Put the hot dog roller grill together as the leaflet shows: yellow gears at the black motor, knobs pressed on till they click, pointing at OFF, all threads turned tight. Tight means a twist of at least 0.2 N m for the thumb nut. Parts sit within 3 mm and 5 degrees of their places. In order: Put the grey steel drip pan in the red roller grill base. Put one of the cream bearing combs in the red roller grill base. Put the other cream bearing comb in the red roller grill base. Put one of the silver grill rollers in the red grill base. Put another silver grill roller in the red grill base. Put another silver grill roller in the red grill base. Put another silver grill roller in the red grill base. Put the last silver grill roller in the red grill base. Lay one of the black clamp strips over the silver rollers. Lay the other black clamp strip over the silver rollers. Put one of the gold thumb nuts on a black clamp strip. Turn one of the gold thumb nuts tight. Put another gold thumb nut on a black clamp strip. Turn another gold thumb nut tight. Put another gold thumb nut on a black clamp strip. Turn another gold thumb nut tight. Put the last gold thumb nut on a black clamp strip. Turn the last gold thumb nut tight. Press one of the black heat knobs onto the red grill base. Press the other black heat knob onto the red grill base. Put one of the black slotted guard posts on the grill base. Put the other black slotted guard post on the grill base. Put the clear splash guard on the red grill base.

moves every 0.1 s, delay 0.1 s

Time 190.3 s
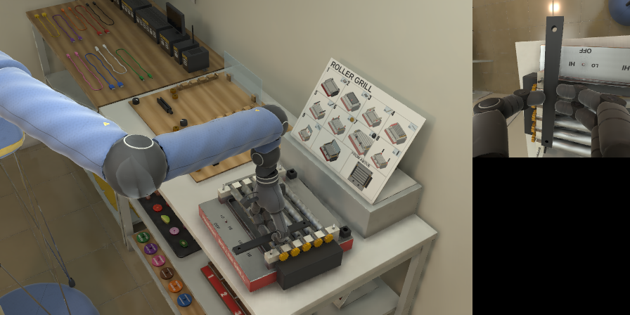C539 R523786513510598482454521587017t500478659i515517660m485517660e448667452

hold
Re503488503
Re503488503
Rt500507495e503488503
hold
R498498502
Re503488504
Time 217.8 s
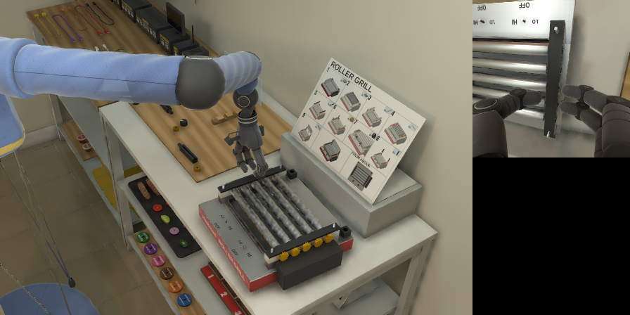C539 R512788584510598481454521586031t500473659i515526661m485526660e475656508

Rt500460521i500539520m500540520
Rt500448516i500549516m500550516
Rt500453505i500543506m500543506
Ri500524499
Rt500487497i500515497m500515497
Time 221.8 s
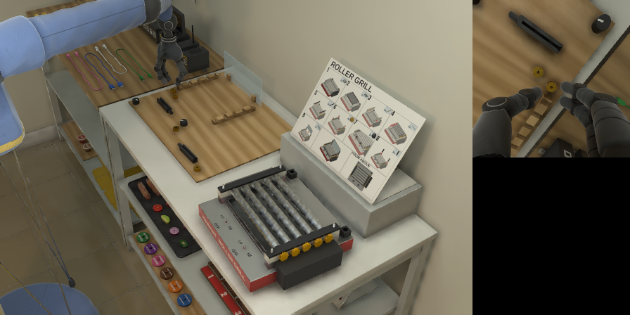C539 R431803752500600499412500547032t500472677i515526678m485526678e424676651

hold
hold
hold
hold
R499499499
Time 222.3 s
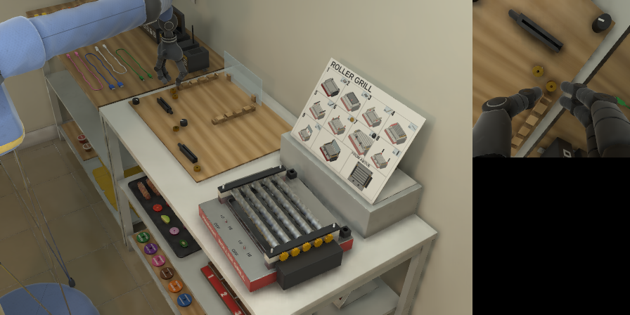C539 R432803752500600500411500547032t500472677i515526678m485526678e424676651

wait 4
R498499499
hold
hold
hold
R500508500
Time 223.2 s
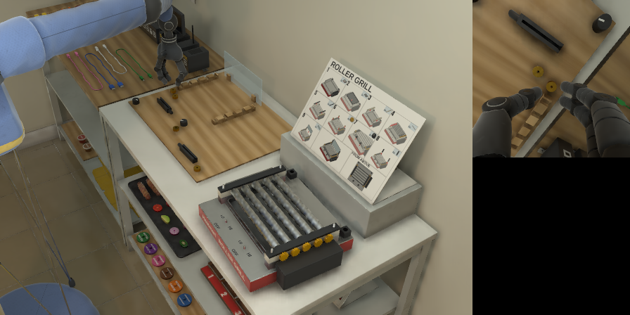C539 R432803752500600500411500547032t500472677i515526678m485526678e424676651

R501517501
R500519501500500499500
R499515501
R498513500
R499511499
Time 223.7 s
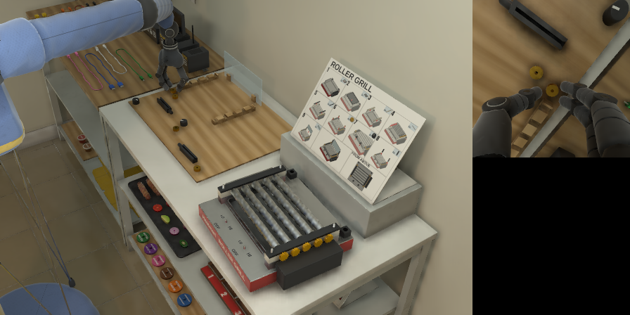C539 R432813753500600500411500546032t500472677i515526678m485526678e420683653

R500506498
hold
hold
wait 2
Rt500508500i500492500m500492500
Rt500504499i500497499m500496499
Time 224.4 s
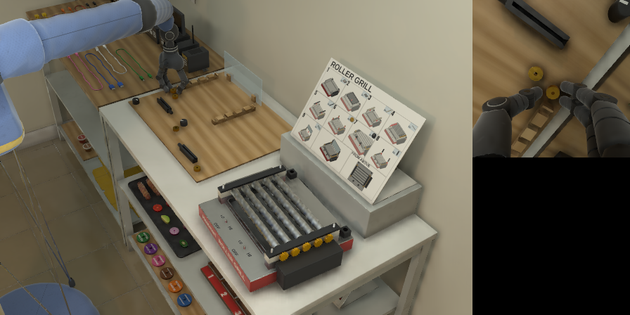C539 R433814753501600500411501547030t500473677i515525678m485526678e420684653

R498501499t500514496i500489497m500489497
Rt500523491i500483494m500483494
R498492498500499500500t500523491i500482494m500482494
R501476495500498500500i500484494
R508465484500495500500t500518492i500483494m500484494
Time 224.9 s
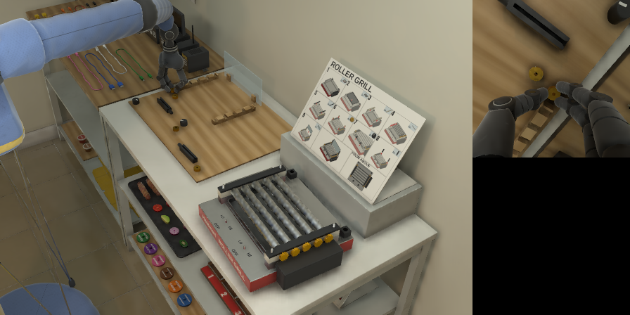C539 R433810752501600500411501545011t500484674i515518677m485517676e423681651

R517461469500491500500
R526465455500487501500
R530471448500485501500
R532477445500484501500e542471454
R532481445499483501500
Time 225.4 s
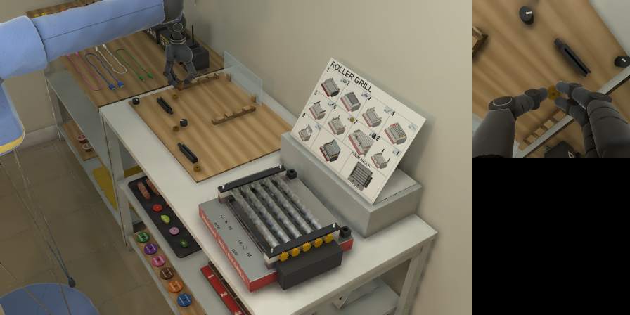C539 R447794729501600501403501523011t500483674i515517677m485517676e447663629

R532483445499483501500
R532486444499483500500
R532487443499483500500t500517493m500486495e526478453
R532488443499483501500e522479455
R533489444499483501500e520482454
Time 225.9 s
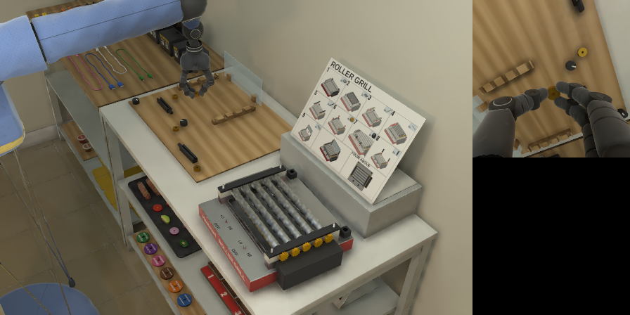C539 R465787699501600501400501491011t500483675i515517677m485516676e464649602

R533490444499483500500e518484453
R532491444499483500500i500485494m500487495e516486452
R532492444500483500500e513486455
R533492444500483500500t500516493i500486495e511486454
R532492443499483500500m500488495e512499449
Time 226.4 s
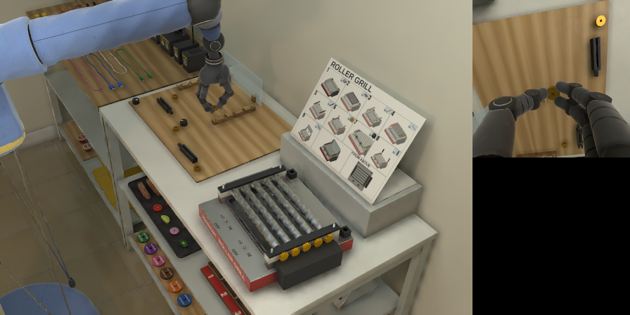C539 R483783668500600501408501460011t500483675i515517677m485516677e473639575

R532493443499483500500e512509445
R533494443499483500500e510513444
R533494444500483500500e506507449
R532495443499483500500e504510449
R532494444499483499500e502509451
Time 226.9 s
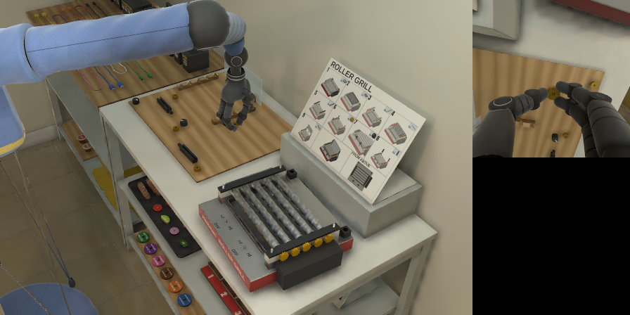C539 R502780637500600501426500432011t500483675i515517677m485516677e478643543

R532495443500483499500e500506456
R532495444500483500500e498509454
R532496444499483500500e497510458
R532496443499483499500e496509463
R532495444500483499500e495511463
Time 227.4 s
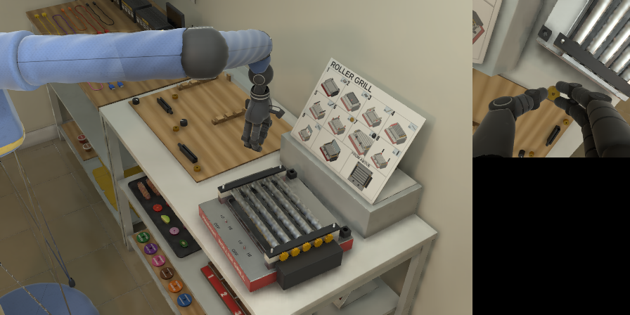C539 R520779606500600500452500412011t500483675i515517677m485516677e476646518

R532496443500483499500
R532497443499483499500
R532497444499483499500
R532496444500483499500e494512475
R532496443500483500500
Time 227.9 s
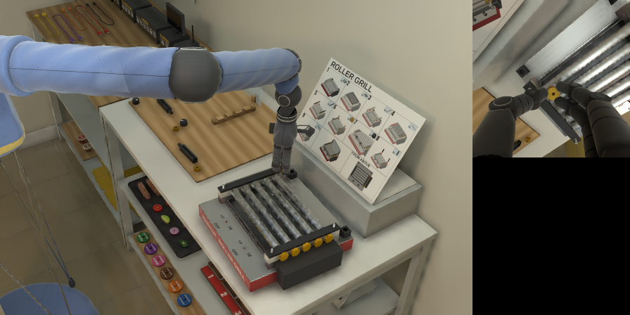C539 R539778575500600501482501402011t500483675i515517677m485516677e472649499

R532498443499483500500
R532497444499483499500e497507490
R532497444499483499500e497512489
R531497444500483499500e499510495
R530498446500483499500e501503502
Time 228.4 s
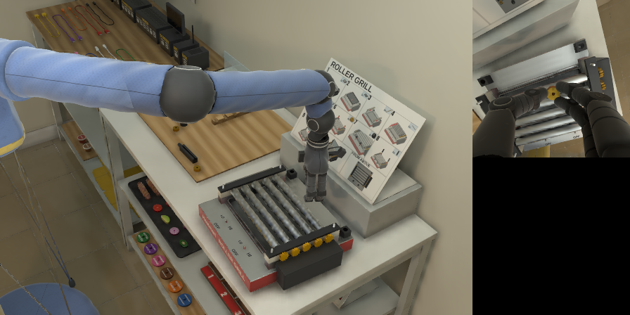C539 R557778544499600501515501401011t500483675i515517677m485516677e470653490

R526498453499486499500e503504507
R519497466499489499500e504506509
R511498479499493499500e504506509
Rt500515494i500486494m500489496e504504510
R499498499
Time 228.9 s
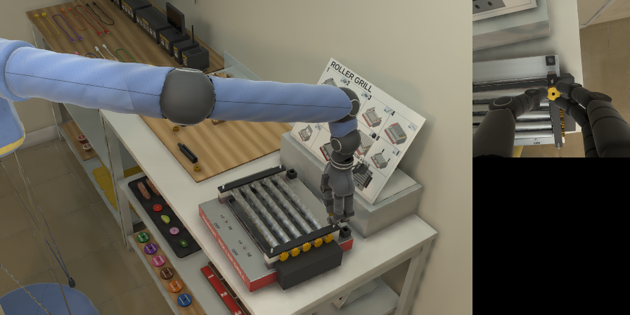C539 R567778528499600501532501405011t500483675i515517677m485516677e470653491

hold
hold
hold
hold
R497497501
hold
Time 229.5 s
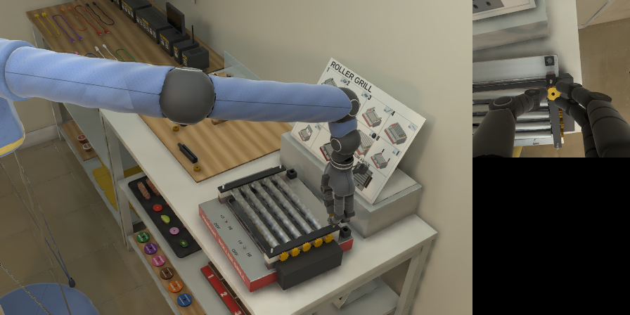C539 R567778528500600500532500405012t500483675i515517677m485516677e470653491

hold
hold
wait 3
R501506502500496500500
R503514503500493500500
R502514503500494499500
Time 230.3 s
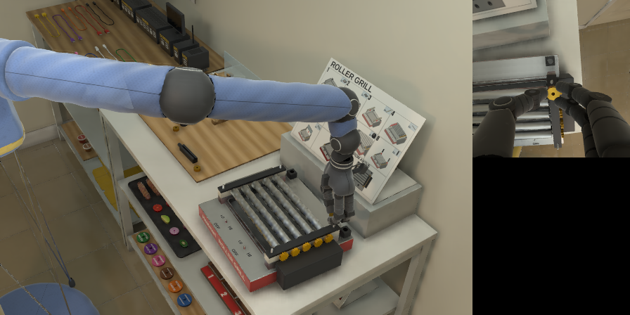C539 R568780528500600500535500406012t500483675i515517677m485516677e471654494

R501509502500496499500
R499505500
R498502501
R498502500
R498503500
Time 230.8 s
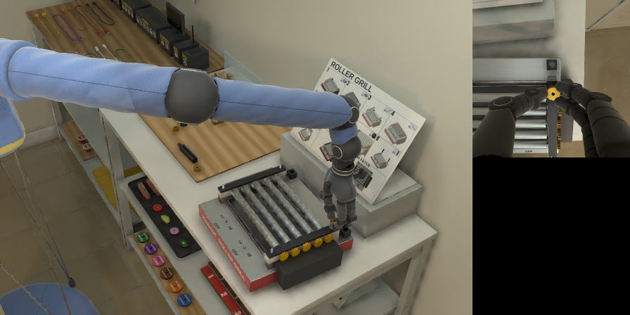C539 R569785529500600500540500408012t500483675i515517677m485516677e471656495

hold
hold
hold
R497500499
R498502499
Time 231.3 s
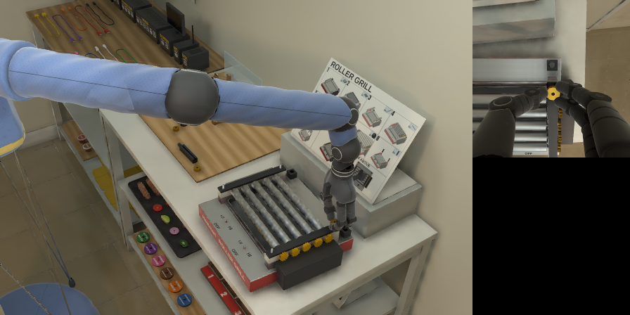C539 R569786529500600500540500408012t500482675i515517677m485516677e471657495

R498503500500504500500
R498502499500511500500
R498502499500527500500i500488496m500491497
R499502499500543500500
R499502499500551500500
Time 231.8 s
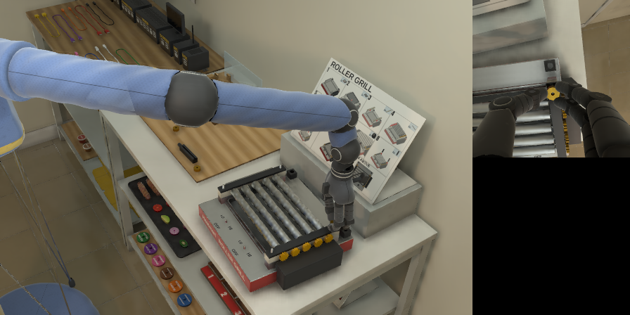C539 R569787530500600500512500401011t500482675i515516676m485516676e471660495

R499502499500553501500
R499502498500553501500
R499502498500552500500e502513506
R498502498500551500500
R498502498500551500500
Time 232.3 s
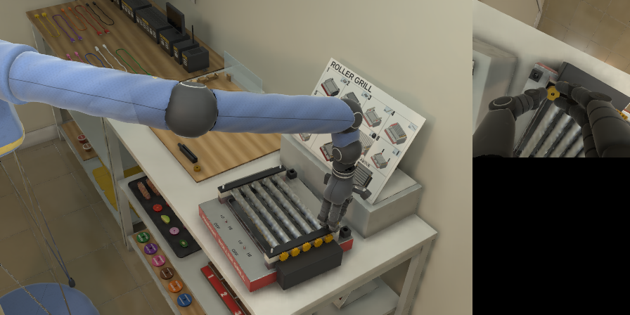C539 R570787529500600500425500434011t500482675i515516676m485516676e471665494

R498502498500551501500
R498502498500551501500
R497502498500551500500
R497502497500550500500
R497502497500550500500e503511507
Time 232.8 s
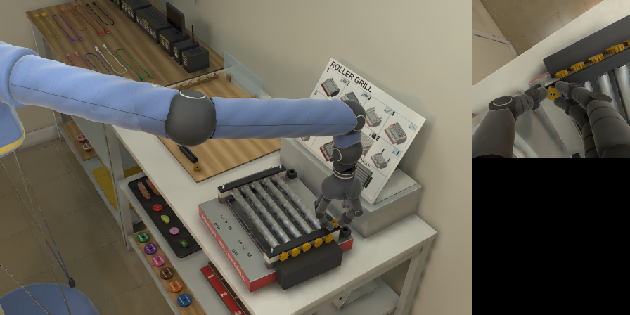C539 R570787529501600500402500522011t500482675i515516677m485516676e471671493

R497502498500551501500
R496503498500551501500
R496502498500551500500
R496502498500551500500
R496502498500550501500
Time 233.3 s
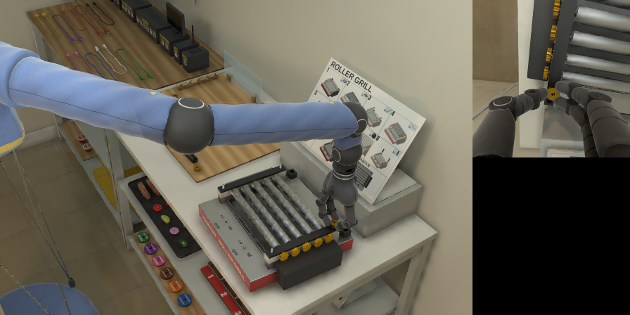C539 R570787528501600500461500592011t500483675i515517677m485516677e470675491

R496503499500549501500e503509509
R496503500500548501500
R496502500500548500500
R496503499500549500500
R497502499500549501500
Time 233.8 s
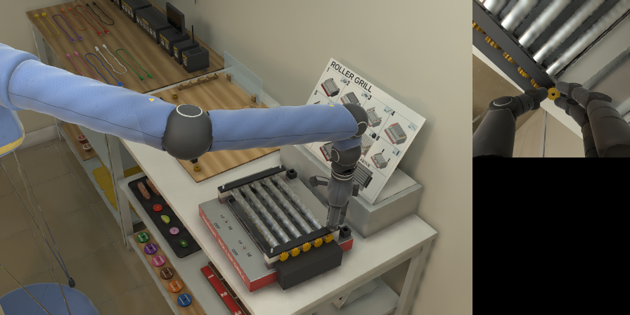C539 R569787528501600500549499587011t500483675i515517677m485516677e469678490

R497502500500549501500
R497503500500548501500
R497503500500548501500e502508509
R498502500500549501500
R498502500499549501500
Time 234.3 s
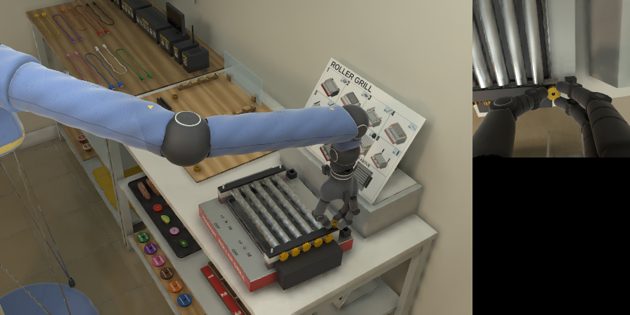C539 R569787529500600501599500516011t500483675i515517677m485516677e469681490

R498503500499549500500
R498503499500548500500
R498503499500547501500
R498503498500533501500
hold
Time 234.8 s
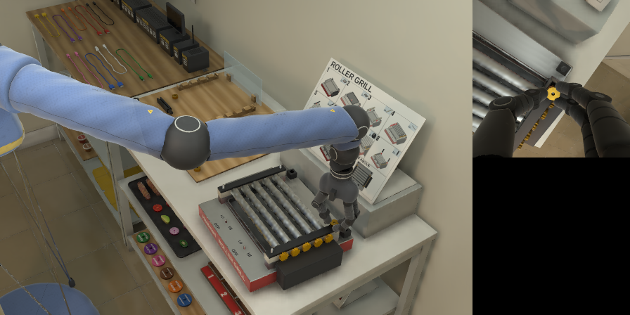C539 R569787529500600500576500435011t500483675i515517677m485516676e468685491

hold
hold
R498500500t500509496i500493497m500495498e503500509
R498498501t500502500i500499500m500499500e503499509
R498498501500495500500t500499500i500501500m500501500e504499509
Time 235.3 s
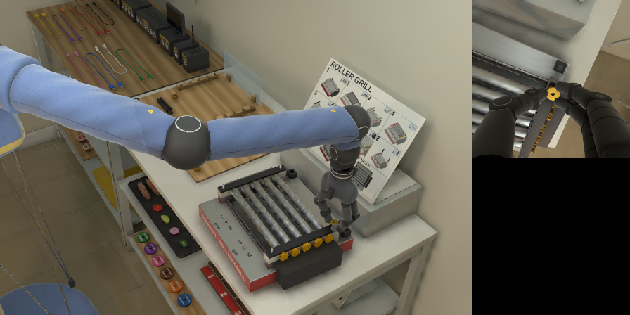C539 R569787529500600500572500431012t500481675i515517677m485516676e469684491

R498498500500487500500t500498500i500502500m500502500
R497498500500472500500t500497500i500504500m500504500
R497498500500458499500t500497500m500504500
R498498500500452499500i500503500
R498497500500451500500m500502500
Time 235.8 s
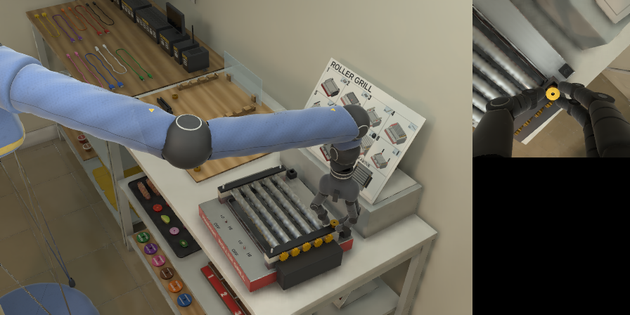C539 R569787529500600500596500473021t500478676i515521677m485520677e468682490

R498497500500452500500t500499500m500502500
R498498499500453499500t500498501i500502501m500503501
R498498498500453499500m500503501e505496508
R498498499500452500500t500498501i500502501
R499498500500452500500t500498500
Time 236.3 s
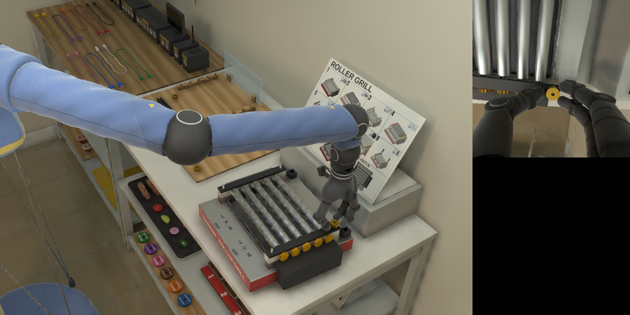C539 R569787528500600500575500567026t500475677i515524678m485524677e469679491

R499498500500453499500
R499498500500453499500i500501500m500501501
R499498499500452499500e506495511
R500497501500451499500
R500497501500451499500
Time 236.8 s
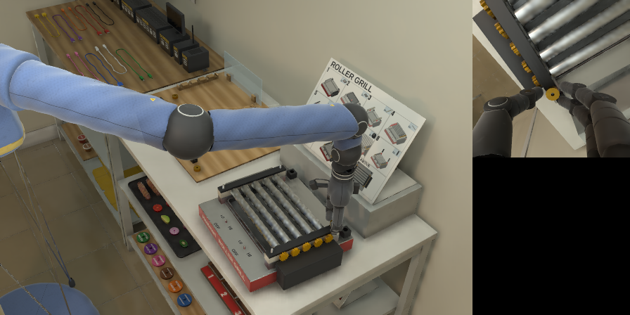C539 R570787528500600500493500600029t500474676i515525678m485525678e470675491

R499498501499450500500
R499498500499450500500
R499498501500451499500
R499498501500451499500e505495511
R498498501500450499500
